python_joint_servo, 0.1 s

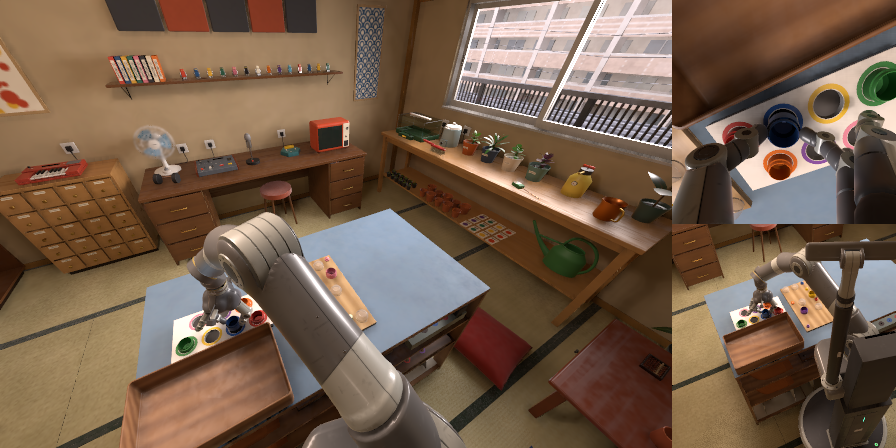R joints -36 47 1 87 -13 53 -54, 564 372 73, 0 2 -100, 26 97 2, 42, tips 0 -34 176, 30 104 173, 0 31 178, -30 95 176. Torso joints 791. Base. Camera 24 135 854, 77 -20 -61, -25 -97 0
arm.servo_j([-0.621, 0.818, 0.012, 1.515, -0.231, 0.922, -0.934])
arm.gripper.move(0.042)
arm.move_thumb(0.000, -0.034, 0.176)
arm.move_index(0.030, 0.104, 0.173)
arm.move_middle(0.000, 0.031, 0.178)
arm.move_ring(-0.030, 0.095, 0.176)
torso.move(0.791)
base.move(0.000, 0.000, 0.000)

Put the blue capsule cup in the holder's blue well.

arm.servo_j([-0.621, 0.825, 0.012, 1.514, -0.230, 0.914, -0.932])
arm.gripper.move(0.027)
arm.move_thumb(0.000, -0.028, 0.175)
arm.move_index(0.030, 0.108, 0.170)
arm.move_middle(0.000, 0.023, 0.175)
